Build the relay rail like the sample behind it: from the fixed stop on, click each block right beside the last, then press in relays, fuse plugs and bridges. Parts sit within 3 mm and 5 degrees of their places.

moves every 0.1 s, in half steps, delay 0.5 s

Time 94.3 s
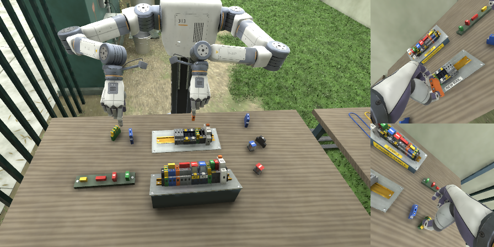C546 R437635386500600500505500400041t515509624i515585625m506543574r490540566l479538559e379602470 L505637400500600501495499600022t515479624i516429625m506456563r490459557l478459552e585598442

L511552474
L510528487
hold
hold
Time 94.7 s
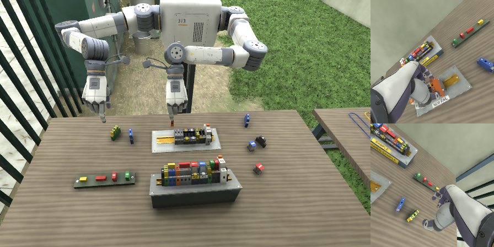C546 R430634386500600500504500400041t515509624i515585625m506543574r490540566l479538559e377601474 L491642390501600501490499599022t515479624i516429625m506455562r490458556l478458551e568600439

L500500500500498500500
hold
hold
hold
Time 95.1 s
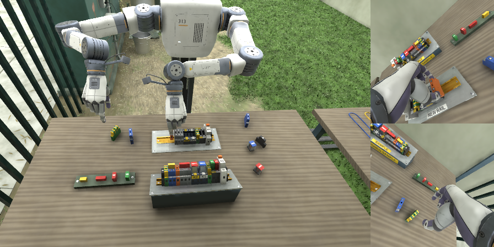C546 R431634386500600500504500400041t515509624i515585625m506543574r490540566l479538559e377601474 L492651385500600500490500599022t515479624i516429625m506455562r490458556l478458551e568604440

L503514502
L505528503498500499500
L506534501
L504530500
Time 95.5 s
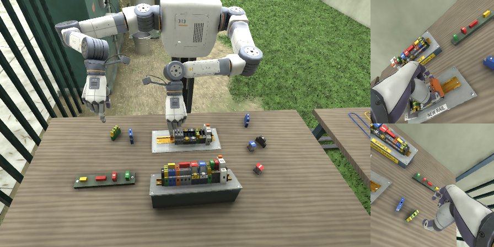C546 R431634386500600500504500400041t515509624i515585625m506543574r490540566l479538559e377601474 L492651385500600500489500599022t515479624i516429625m506455562r490458556l478458551e568604440

L504526500
L502526501
L500528500
L502538501e495512501
L502540501
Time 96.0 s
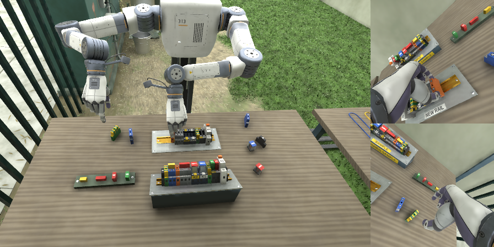C546 R431634386500600500504500400041t515509624i515585625m506543574r490540566l479538559e377601474 L493657385501600499489501599022t515479624i516429625m506455562r490458556l478458551e569607440

hold
hold
hold
L502522501t501490499i501511498r500499500
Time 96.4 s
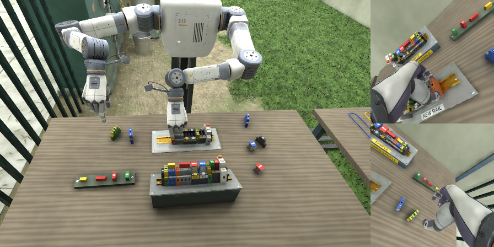C546 R431633387500600500504500400041t515509624i515585625m506543574r490540566l479538559e377600474 L493659385500600498489502599022t515479624i515429625m506455562r490458556l478458551e569608441

L502508501t500497500i500504500
L500504500t500502500i500499500r500501500
L500502500t500503500i500497500r500501500
L501500503t500504500i500494500
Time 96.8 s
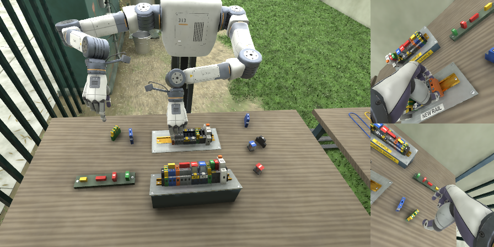C546 R431633387500600500504500400041t515509624i515585625m506543574r490540566l479538559e377600474 L493659386500600498489502599022t514478623i515429625m506455562r490458556l478458551e569608441

R503502499 L499494502t500512500i500487500m500501505r500501504l500502504
R523520497500494500500 L502468501t500510500m500502507l500501503
R546540497500486500500 L510446503t501507500i500493500m500501508r500501507l501502506
R569556497500480500500 L543442514500502500500m500500506l500500503e547470500
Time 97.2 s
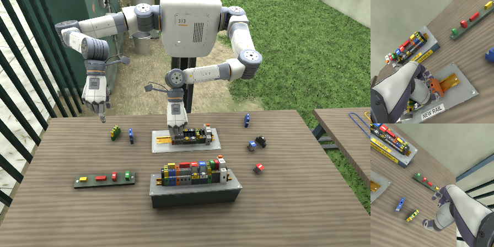C546 R431634386500600500504500400041t515509624i515585625m506543574r490540566l479538559e377600474 L493659386501600499489501599026t514481624i515426625m506455562r490458556l478458551e569608441

R581562496500478500500 L580452526500506500500m500500505r500500504l500500503e590472509
R569552497499482502500 L605468534502508501500l500500502e612482519
R548538498500488500500 L616484540502508501500r500500502e622494532
R522518499500494500500 L616494543502508501500e623500544
